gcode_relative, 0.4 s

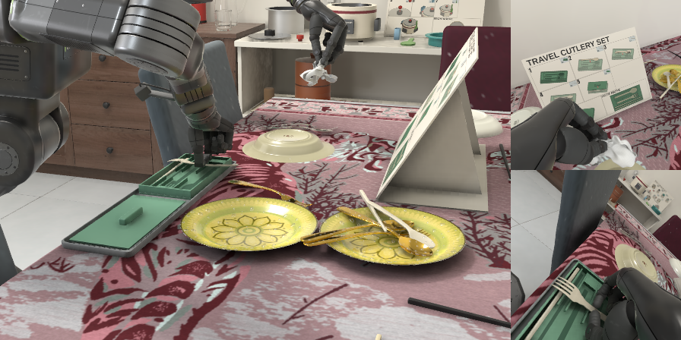R 336 -10 767, 0 0 -100, 24 97 0, 0, tips 18 35 107, 19 54 108, 7 45 65, -10 42 57, -22 41 52. L 580 153 954, -13 -41 -90, -95 30 0, 0, tips 17 -39 125, 24 -50 126, 6 -45 125, -10 -43 56, -22 -42 51. Base. Camera 479 -1302 1197, -3 95 -32, 100 3 -1

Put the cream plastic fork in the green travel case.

T1 G91 G1 X0.0 Y0.0 Z0.0 A0.0 B0.0 C0.0 S3.5
T1 M100 (thumb) -0.3 -5.4 1.1
T1 M100 (index) -0.2 5.1 2.1
